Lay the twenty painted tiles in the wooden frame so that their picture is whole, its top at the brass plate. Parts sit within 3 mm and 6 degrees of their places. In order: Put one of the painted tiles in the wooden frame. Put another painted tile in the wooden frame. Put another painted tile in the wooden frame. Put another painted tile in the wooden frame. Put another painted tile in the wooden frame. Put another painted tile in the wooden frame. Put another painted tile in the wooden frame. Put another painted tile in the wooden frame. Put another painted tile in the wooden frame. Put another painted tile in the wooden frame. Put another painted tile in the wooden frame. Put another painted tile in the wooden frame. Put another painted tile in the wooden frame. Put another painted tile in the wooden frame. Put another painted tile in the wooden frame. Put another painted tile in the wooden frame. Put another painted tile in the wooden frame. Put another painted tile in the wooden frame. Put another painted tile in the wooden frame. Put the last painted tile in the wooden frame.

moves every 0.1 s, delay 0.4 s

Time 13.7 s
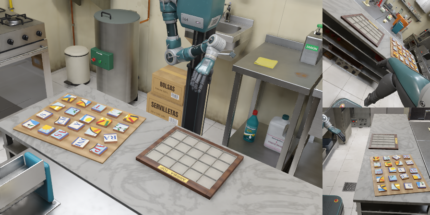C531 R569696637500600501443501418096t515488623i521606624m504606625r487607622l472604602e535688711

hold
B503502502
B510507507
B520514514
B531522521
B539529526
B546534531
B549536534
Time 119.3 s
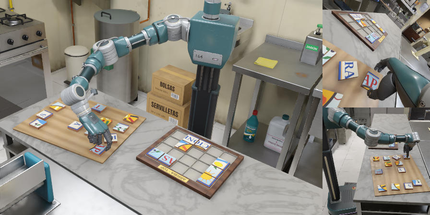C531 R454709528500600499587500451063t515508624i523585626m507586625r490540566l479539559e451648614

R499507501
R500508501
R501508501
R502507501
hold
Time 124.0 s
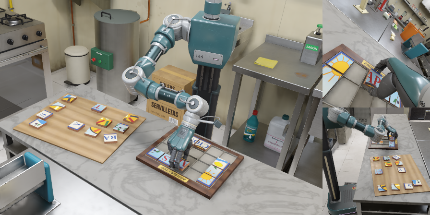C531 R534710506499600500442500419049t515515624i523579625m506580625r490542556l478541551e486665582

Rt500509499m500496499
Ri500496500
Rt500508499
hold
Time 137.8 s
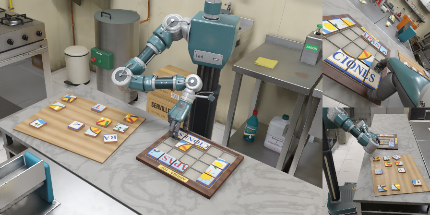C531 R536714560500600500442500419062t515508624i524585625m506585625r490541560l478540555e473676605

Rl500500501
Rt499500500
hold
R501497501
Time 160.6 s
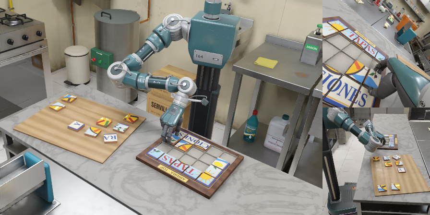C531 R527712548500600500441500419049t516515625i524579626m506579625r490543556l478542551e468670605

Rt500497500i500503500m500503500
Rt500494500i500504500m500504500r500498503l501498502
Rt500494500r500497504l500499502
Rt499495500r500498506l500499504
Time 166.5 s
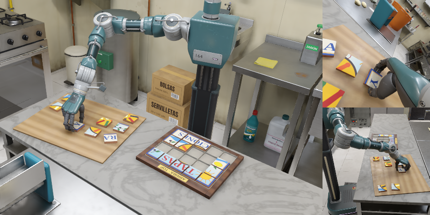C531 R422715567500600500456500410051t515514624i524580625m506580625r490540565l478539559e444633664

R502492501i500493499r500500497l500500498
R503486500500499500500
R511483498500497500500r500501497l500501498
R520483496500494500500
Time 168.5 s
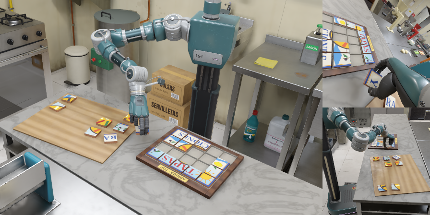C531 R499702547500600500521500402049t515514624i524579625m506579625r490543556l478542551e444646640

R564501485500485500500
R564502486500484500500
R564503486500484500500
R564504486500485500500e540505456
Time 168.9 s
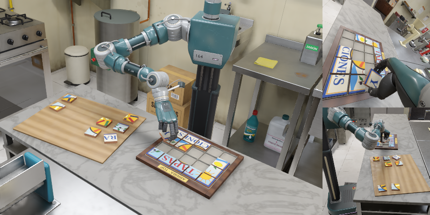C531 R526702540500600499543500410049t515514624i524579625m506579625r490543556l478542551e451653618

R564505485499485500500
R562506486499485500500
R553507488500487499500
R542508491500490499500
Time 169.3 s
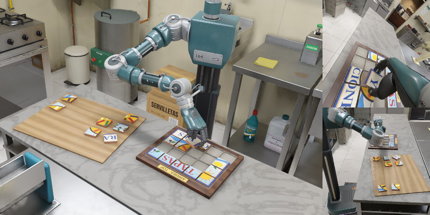C531 R553704533499600500563501422049t515514624i524579625m506579625r490543556l478542551e466659597

R528509494499493500500
R517508497499495500500
R507505499
hold
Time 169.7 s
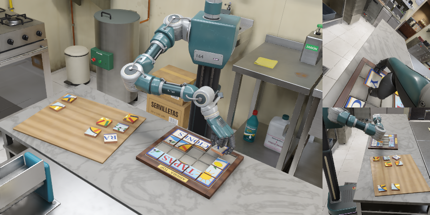C531 R575706527499600500576501435049t515514624i524579625m506579625r490543556l478542551e484660581

hold
hold
hold
hold
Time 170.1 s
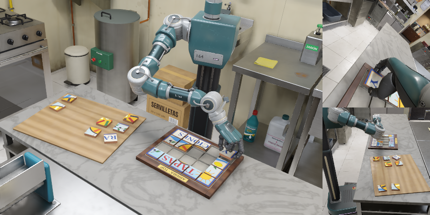C531 R583710525500600500581500442049t515514624i524579625m506579625r490543556l478542551e492662578

Rt502515498l500500499
hold
R500500501
hold
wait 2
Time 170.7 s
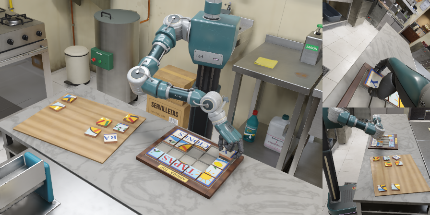C531 R583710525500600500581500441049t515514624i524579625m506579625r490543556l478542551e491662578

R503505501500499500500t501513498i499494499m500494498
R503509501t501511499m500495499
R503510501t500510499i500495500
R501508500i500496500
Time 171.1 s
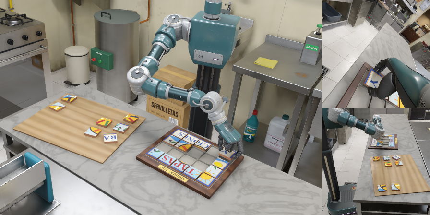C531 R583710525500600500581500441049t516514624i524579625m506578625r490544556l478542551e491662578

R501505501t500509499m500496499
hold
Rt500508499l501500501
Rr500499500
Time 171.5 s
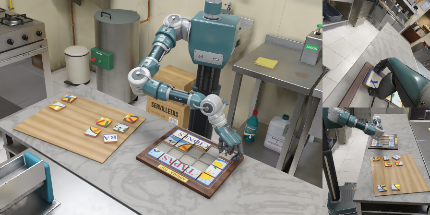C531 R584713525500600500582500442050t516514624i524579625m506579625r490544556l478542551e492663578

Rt500506500i500497500m500497500
Rt500502500i500499500m500499500r500501500l500500499
R500501500501500501500t500499500i500501500m500501500r500501500
Ri500502500m500502500
Rt500499500i500502500m500502500
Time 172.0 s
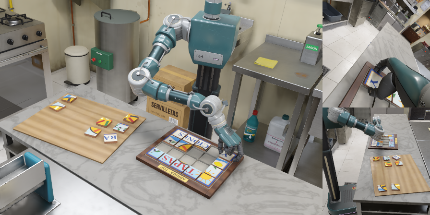C531 R583714525500600500581500442050t516514624i524579626m506579625r490543556l478541551e492664579

R501501501500500500500t500498500i500503500m500503500
Rt500496500i500506500m500506500r500499501l500499501
Ri500507500m500506500r500499502l501498505
Ri500506500m500506500r500498504l501499504
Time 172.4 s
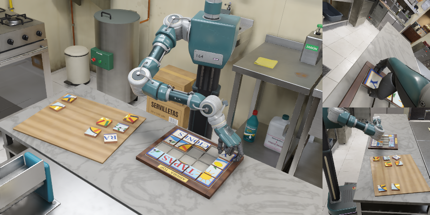C531 R583714525500600500582500442053t516512624i524580626m506580625r490544556l478541550e492664579

Rt499499500r500498507l501498504
Ri500503500r500499504l500499505
Rr500501503
Rm500501501r500500502
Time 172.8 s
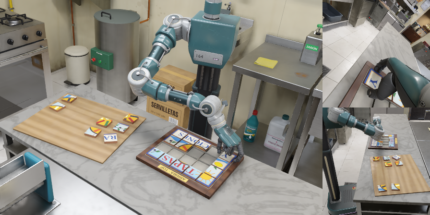C531 R583714525500600500581500442061t516509624i524585625m506585625r490543558l478540553e492664579

hold
Rm500500501l501500501
Ri500498500r500499501
hold
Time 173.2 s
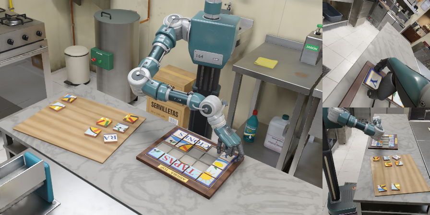C531 R583714525500600500581500442064t515508624i524586626m506587625r490542563l478539558e492664579

R501499500i500498500r500499501
R501494500i500499500m500500501r500500501
R499487502m500499500
R493483506e490489499
R484484512
R473486518500499500500
R462488524500498500500
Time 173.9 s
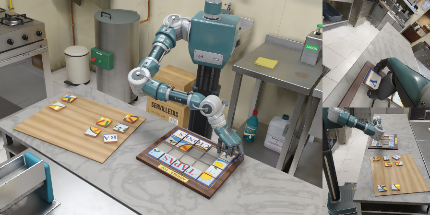C531 R583713525500600500581500442064t515508624i524586625m506587626r490540566l479539560e492664578

R453490529
R449492532501498501500
R448494533501498501500
R448496533500498500500e456484547
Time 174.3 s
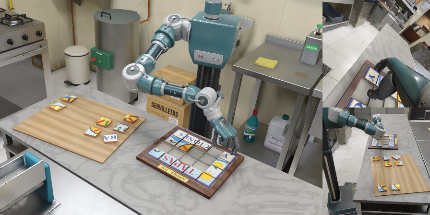C531 R576706529500600500582500442063t515508624i524586625m506586626r490540566l479539560e484660581

R447498533500498500500e459483552
R447498533501498500500
R448499533
R448500533501498501500
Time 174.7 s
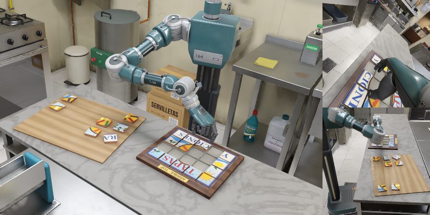C531 R555702543500600500583500445063t515508624i524586625m506586626r490540566l479539560e465656597

R448501533
R447502533501498500500
R447503533500498500500
R448504532500498500500
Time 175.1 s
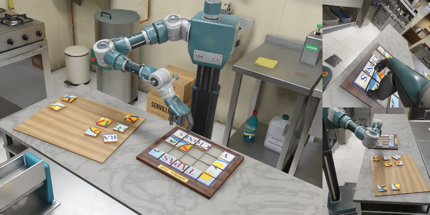C531 R532702557500600500585500447063t515508624i524586625m506586626r490540566l479539560e449649621

R448506533
R450508531501498501500
R458509526
R469510519500498500500
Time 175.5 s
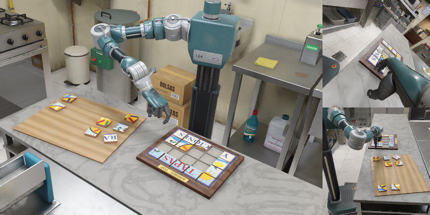C531 R508702572500600500586500449063t515508624i524586625m506586626r490540566l479539560e443640648

R480510513
R490509508
R497505503
R500502501
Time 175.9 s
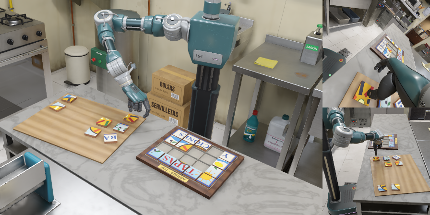C531 R487705585500600500587500451063t515508624i524586626m506586626r490540566l479539560e444630667

hold
hold
R501507499
R501514497
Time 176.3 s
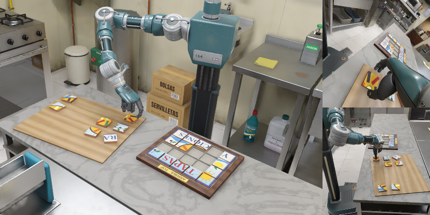C531 R481709588500600500588500452063t515508624i524586626m506586626r490540566l479539560e445628670

R502514498
R502509500
hold
hold
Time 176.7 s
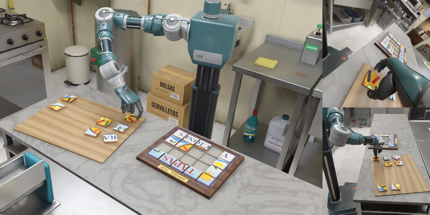C531 R481710588500600500588500452063t515508624i524586625m506586626r490540566l479539560e445629669

hold
hold
R501501500t500502500i500498500m500497500
Rt500508500i500492500m500491500
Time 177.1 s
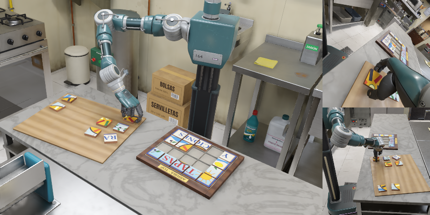C531 R481715588500600500588500452063t515508624i524586626m506586626r490540566l479539560e445631667

R502501500t500501500i500499500m500499500
Rt500506500i500497500m500498499r500500499l500501499
Rt501510499i500496500m500496499r500500497l500500498
Rt501516498i499492499m500492498l501500497
Rt501513498r500500497l501500497
R501499501t500514498i499491499m500491499r500500497
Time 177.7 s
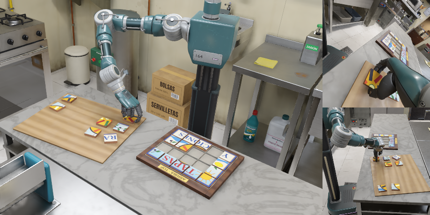C531 R481715588500600500588500452054t515512625i524581626m506580626r490540566l479539560e445631667

R501497501r500500497l500500498
R501492501i500492499m500492499r500500497l500500498
R503486500r500500497l500501498
R507482496500496500500
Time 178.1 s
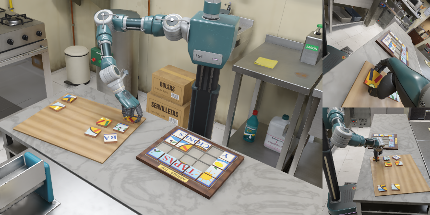C531 R481715588500600500588500452050t515515624i523580625m506580625r490540563l479539557e445631667

R513481491500490500500r500501498l500501498
R523482482500484500500
R533484474500480501500e495518458
R541488467500477501500t501515498r499501499l500501499e497521442
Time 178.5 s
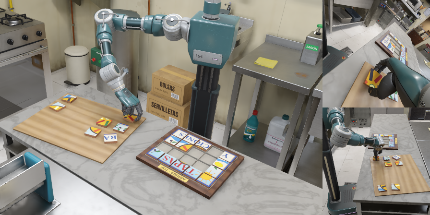C531 R481712588500600500588500452049t515515624i524579625m506579625r491540559l479539554e445630668

R546490463500474500500e502523431
R549493462500473500500e509524426
R550495462500473500500r500501499l500501499e517521424
R550497463500473500500e525517424
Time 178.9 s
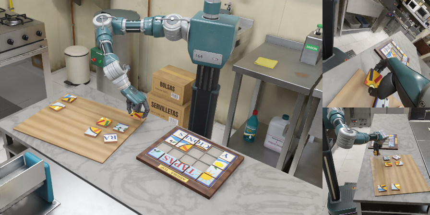C531 R490705580500600500596500472049t515515624i524579625m507579625r491541557l479540552e443635658

R550499463500473500500e533514426
R550501462499473500500e541510428
R550502462499473500500
R549504463500473500500
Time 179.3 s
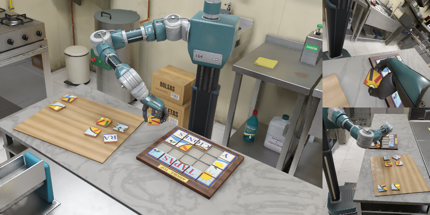C531 R510702564500600500599500511049t515515624i524579625m507579625r490542557l478542551e446645626

R548507464500473500500
R542509469499477500500
R533510476499481501500e550498467
R520511485499487501500
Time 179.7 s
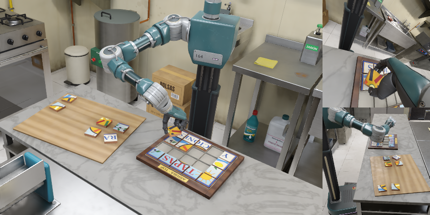C531 R530703547500600500587500549049t515515624i524579625m507579625r490542556l478542551e463649595

R512510492499492500500
R505506497500496500500
hold
hold
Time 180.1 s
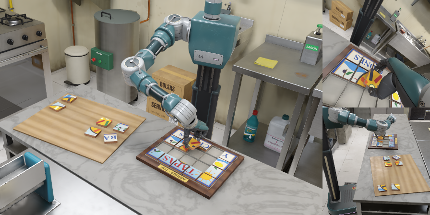C531 R546706534500600501567500574049t515515624i524579625m507579625r490542556l478542551e487650575

R501500501499500500500
hold
hold
R503501502500501500500t502515498r500501500
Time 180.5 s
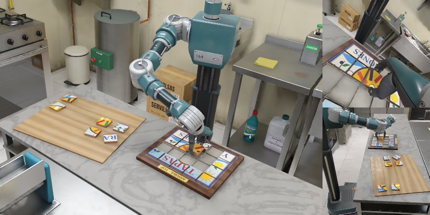C531 R550709530500600501558500581049t515515624i524579625m507579625r490542556l478542551e493651572

R505502503500502500500
R504503502
R502503501
R501504501
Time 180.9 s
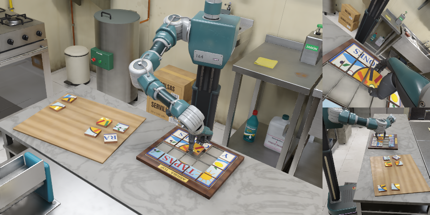C531 R550710530500600500558500581049t515515624i524579625m507579625r490542556l478542551e493651572

R501504501
hold
R501501500
hold
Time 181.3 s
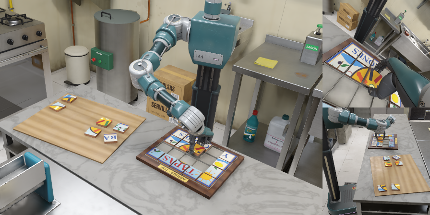C531 R551711531500600500560500580049t516515624i524579625m507579625r490543556l478542551e493652572

hold
R502500501t501511499i499495500m499494499
R502500501500500500500t500504500i500498500m500498500
Rt500499500i500501500m500501500
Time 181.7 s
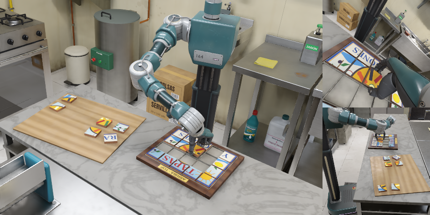C531 R551712531500600500560500580049t516515624i524579625m507579625r490543556l478542551e494652573

Rt500499500i500502500
Rt500499500i500502500m500502500
Rt500498500i500503500m500503500
Rt500495500i500506500m500506500r500499501l500499501
Rt500496500i500506500m500507500r500500503l501497503
Ri500503500m500507500r500499504l500499504
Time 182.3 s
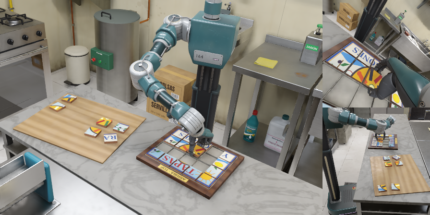C531 R551712531500600500560500580052t516513625i524580625m506580626r490543556l478542551e494653572

Rm500507500r500497505l501498504
R501499501i500499500m500505500r500498506l501499505
R501494501t499500500m500503500
R500487501500501500500m500500501r500501503l500500503
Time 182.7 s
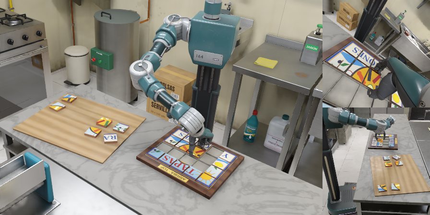C531 R552712531500600500560500580059t516509625i524584625m506581625r490543557l478541551e494653572

R493483504500504500500m500497500r500500502
R484484508500508500500l500500501
R471486515500513500500m500497500e462494519
R460489520500516500500m500499500e452494529
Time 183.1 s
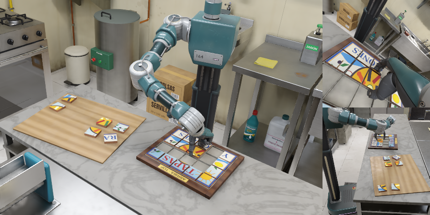C531 R552711531500600500560500580064t515508625i524586625m506589625r490540564l479539558e493652572

R450491524500519500500e447496540
R445493526500522500500e447497549
R442495527500523500500e450496555
R443497527501522500500e457494557
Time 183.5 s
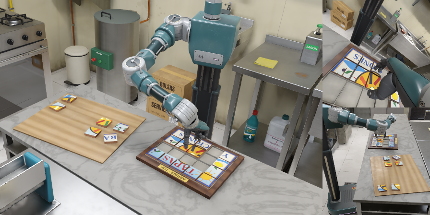C531 R545705534500600500569500573063t515508625i524586625m506586625r490540566l479539559e483650577

R443499527501522500500e463492559
R443499527500522500500e469491561
R442500528500522500500e475490561
R442502528500522500500e481487560
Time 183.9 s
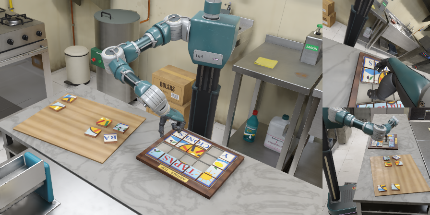C531 R521702545500600499588500548063t515508625i524586625m506586625r490540566l479539559e460648598

R442503527500522500500
R443505527501522500500
R443507527501523500500
R444508526500522501500
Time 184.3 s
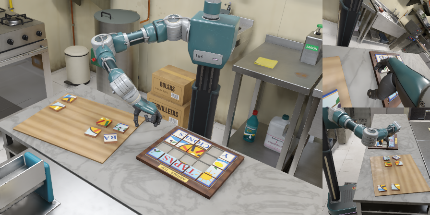C531 R496701557500600500599500517063t515508625i524586625m506586625r490540566l479539559e447644624

R452510523500519501500
R463511518500515500500
R477512512500510500500
R488511507500507501500
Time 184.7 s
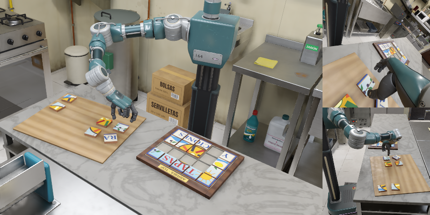C531 R471703569501600500599499483063t515508625i524586625m506586625r490540566l479539559e443638647

R496507503
hold
hold
hold
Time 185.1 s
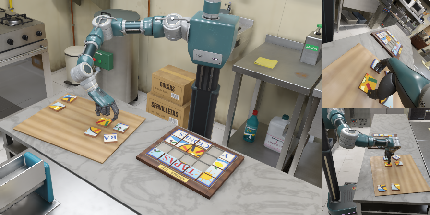C531 R453708577501600500592499461063t515508625i524585625m506586625r490540566l479539559e443635658

hold
hold
R502498500
hold
R502499500
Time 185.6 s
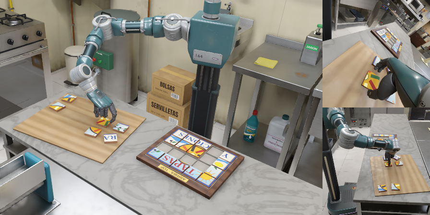C531 R452710578500600500591500458063t515508625i524585625m506586625r490540566l479539559e443635659

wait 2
R500505501
R500511501
R500511501
R501507501
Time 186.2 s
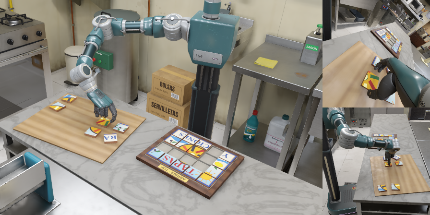C531 R452710577500600500591500458063t515508625i524585625m506586625r490540566l479539559e443635659

R502504501
hold
hold
R501499500
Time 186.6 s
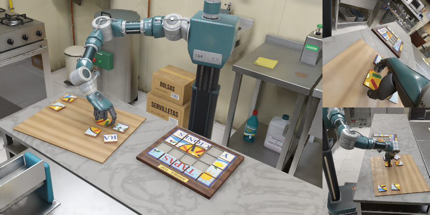C531 R452714577500600500591500458063t515508625i524585625m506586625r490540566l479539559e443636658

Rt500502500i500497500m500497500
Rt500507500i500491500m500492500
R501500501499500499500t500511500i500490500m500489500
Rt500504500i500498500m500498500
R501500501500500500500t501508499i499497500m500498499r500500498l500501498
Rt501514498i499494499m500496498r500500497l501500497
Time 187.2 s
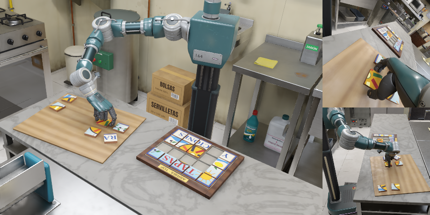C531 R452715577500600500591500458062t515508625i524585625m506585625r490540566l479539559e443636657

Rt501513498m500494498l501501497
Rt501514498i499491499m500492499r500500497l501501498
R502499500r500500497l500500498
R502497500l500500498
